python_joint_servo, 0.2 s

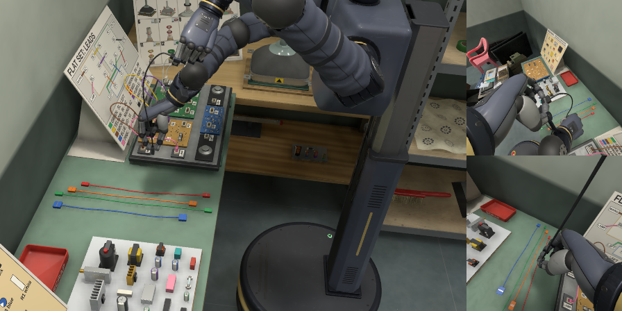R joints 62 0 -78 83 29 -72 85, 546 173 953, -4 33 -94, 100 3 -3, 0, tips 15 37 124, 16 57 125, 6 43 74, -10 40 66, -22 39 59. L joints 140 27 -119 117 -83 100 -11, 482 180 1226, 42 -4 -91, -6 -100 1, 5, tips 18 -33 106, 18 -59 108, 7 -45 63, -10 -43 56, -22 -42 51. Torso joints 756. Base. Camera 308 1279 1899, 1 -76 -65, -99 -8 7
right.servo_j([1.084, 0.005, -1.354, 1.440, 0.509, -1.264, 1.487])
right.gripper.move(0.000)
right.move_thumb(0.015, 0.037, 0.124)
right.move_index(0.016, 0.057, 0.125)
right.move_middle(0.006, 0.043, 0.074)
right.move_ring(-0.010, 0.040, 0.066)
right.move_little(-0.022, 0.039, 0.059)
left.servo_j([2.446, 0.473, -2.076, 2.034, -1.447, 1.748, -0.198])
left.gripper.move(0.005)
left.move_thumb(0.018, -0.033, 0.106)
left.move_index(0.018, -0.059, 0.108)
left.move_middle(0.007, -0.045, 0.063)
left.move_ring(-0.010, -0.043, 0.056)
left.move_little(-0.022, -0.042, 0.051)
torso.move(0.756)
base.move(0.000, 0.000, 0.000)

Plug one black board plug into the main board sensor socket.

right.servo_j([1.060, 0.147, -1.342, 1.599, 0.511, -1.285, 1.495])
right.move_thumb(0.016, 0.048, 0.120)
right.move_index(0.017, 0.048, 0.121)
right.move_middle(0.007, 0.043, 0.071)
right.move_ring(-0.010, 0.040, 0.063)
right.move_little(-0.021, 0.039, 0.057)
left.servo_j([2.375, 0.432, -2.055, 2.041, -1.506, 1.663, -0.217])
left.gripper.move(0.000)
left.move_thumb(0.018, -0.036, 0.105)
left.move_index(0.019, -0.053, 0.105)
left.move_middle(0.007, -0.044, 0.063)
left.move_ring(-0.011, -0.042, 0.056)
left.move_little(-0.021, -0.041, 0.052)
